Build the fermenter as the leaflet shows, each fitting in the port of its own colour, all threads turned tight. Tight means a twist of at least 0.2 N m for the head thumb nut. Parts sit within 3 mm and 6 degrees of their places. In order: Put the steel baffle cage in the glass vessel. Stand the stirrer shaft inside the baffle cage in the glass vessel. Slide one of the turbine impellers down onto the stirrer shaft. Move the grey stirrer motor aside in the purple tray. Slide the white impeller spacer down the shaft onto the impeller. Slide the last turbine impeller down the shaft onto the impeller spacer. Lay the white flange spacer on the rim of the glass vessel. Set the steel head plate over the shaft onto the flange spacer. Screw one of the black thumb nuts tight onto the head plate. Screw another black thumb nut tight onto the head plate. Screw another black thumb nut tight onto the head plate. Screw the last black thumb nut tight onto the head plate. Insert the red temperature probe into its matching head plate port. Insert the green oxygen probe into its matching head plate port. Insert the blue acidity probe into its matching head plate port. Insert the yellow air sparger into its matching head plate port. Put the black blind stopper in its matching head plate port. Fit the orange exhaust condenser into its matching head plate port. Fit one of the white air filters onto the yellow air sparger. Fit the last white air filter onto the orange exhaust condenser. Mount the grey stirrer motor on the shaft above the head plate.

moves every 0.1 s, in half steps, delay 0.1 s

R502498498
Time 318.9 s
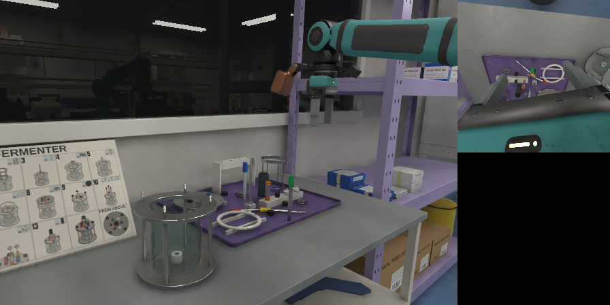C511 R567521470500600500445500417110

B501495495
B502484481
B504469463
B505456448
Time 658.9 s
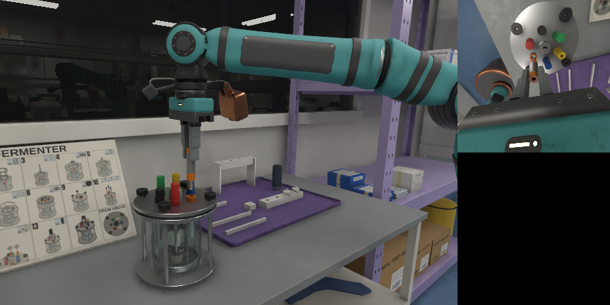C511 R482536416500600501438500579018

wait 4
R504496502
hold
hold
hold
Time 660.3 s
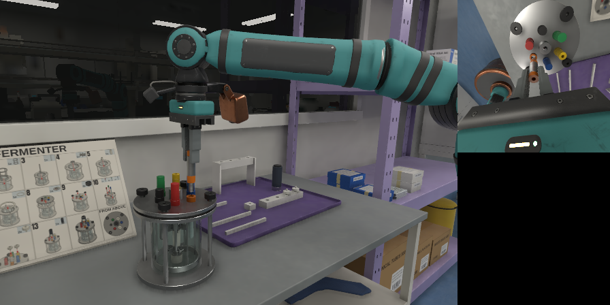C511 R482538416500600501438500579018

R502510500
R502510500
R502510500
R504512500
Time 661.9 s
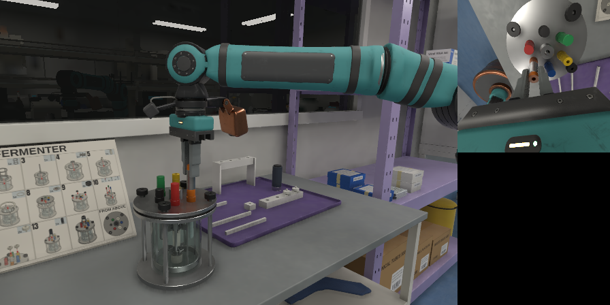C511 R482545416500600501438500579018

hold
hold
R504482500
R504456500
R513426515
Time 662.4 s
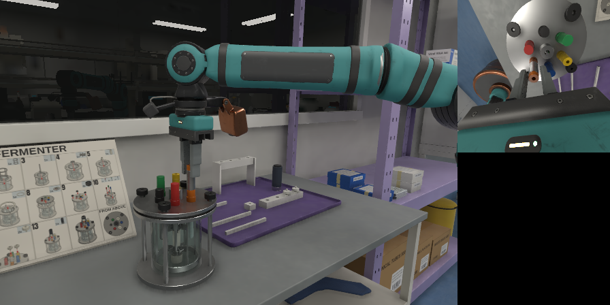C511 R482545416500600501438500579026

R528404540
R550414575
R570446608
R584488629500500500503
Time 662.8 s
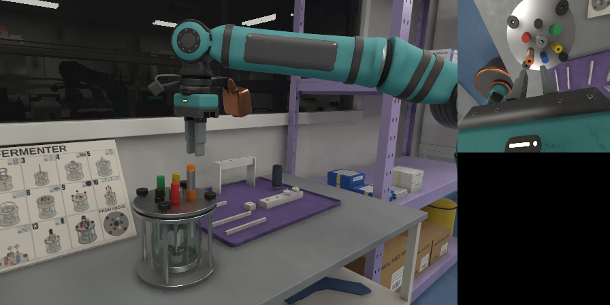C511 R485532421500600501438500579026

R588520639500498500500
R590538639
R590548639
R590556637500500500503
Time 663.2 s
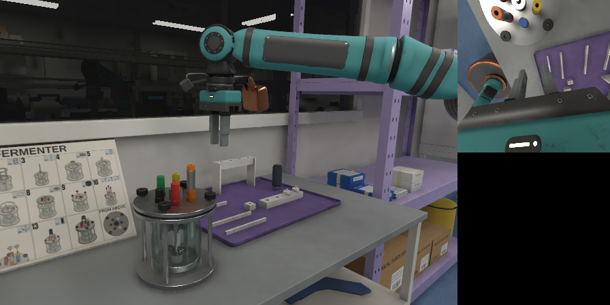C511 R498533442500600500437500578029

R590558637
R588560637502498500500
R588558639
R590558639502498500505
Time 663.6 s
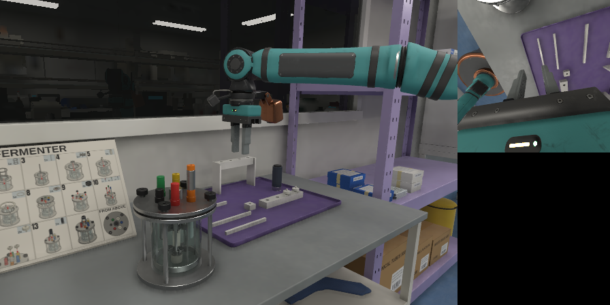C511 R512542465500600499437500578032

R590558639
R588558639
R588560637502498500500
R588560637502498500504
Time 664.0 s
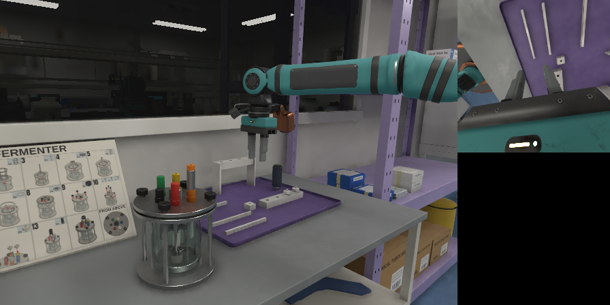C511 R526552487499600499436500577037

R588560637
R588560639
R588562637
R586566635502498498503
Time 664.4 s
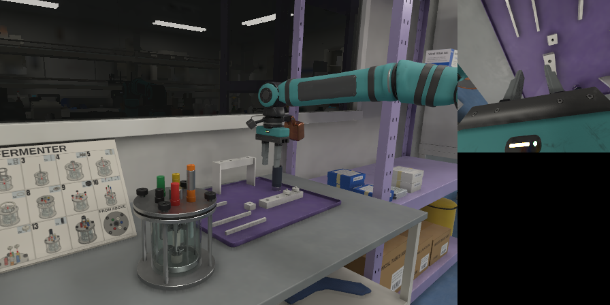C511 R539561509499600499436500576041

R584568631
R577570620
R566570602
R550562575502500500500
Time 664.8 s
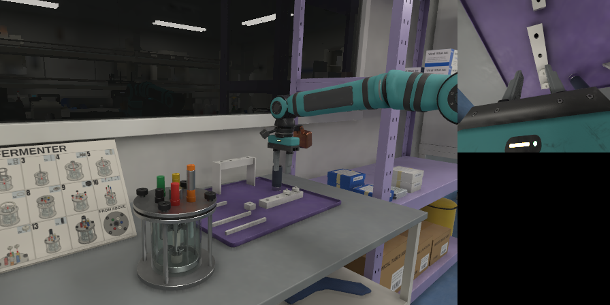C511 R552572531500600499435501576044

R533554550
R518538527
hold
hold
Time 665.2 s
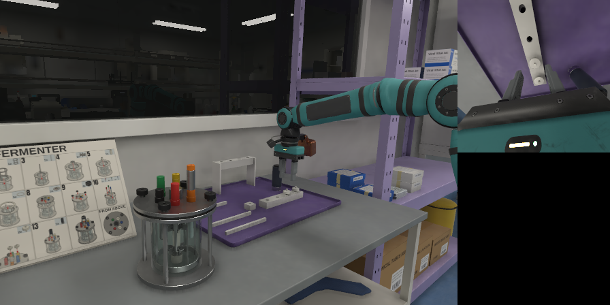C511 R559582541500600499435500576044

hold
R500500498
hold
hold
